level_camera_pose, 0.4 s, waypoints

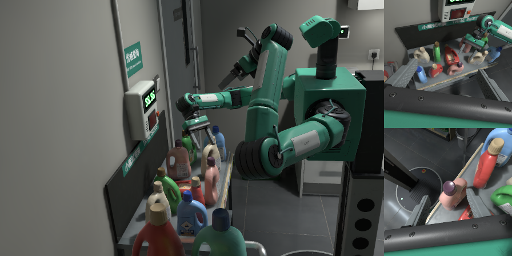R 12 647 1368, 36 74 -57, -84 0 -54, 68. L 112 309 1129, -59 67 45, 61 1 79, 110. Base. Camera 1716, -3 38 92, 100 7 0
R503662592536574443416500446068 L528577532441567545561501579110 B500500500

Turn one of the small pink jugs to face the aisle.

R502663591537574444417500445068
